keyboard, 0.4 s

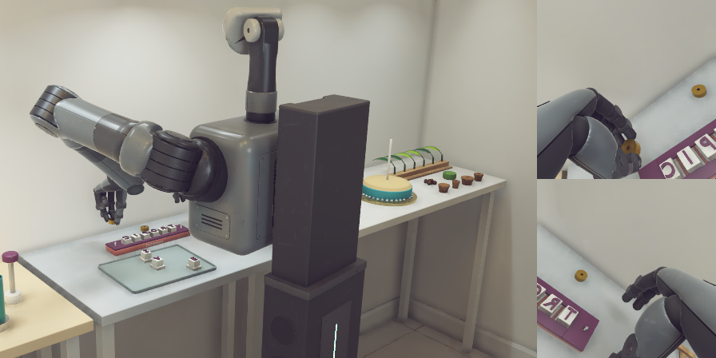R -204 667 1923, 1 100 0, -68 1 73, 75, tips 16 1 124, 28 92 125, 6 92 125, -13 40 67. L -396 671 1781, -1 100 1, 68 2 -73, 17, tips 17 -29 123, 25 -63 125, 6 -63 125, -14 -42 56. Base. Camera 763, 1 29 96, 100 -4 0

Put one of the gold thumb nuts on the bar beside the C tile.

L> a3 f20 s20 x15
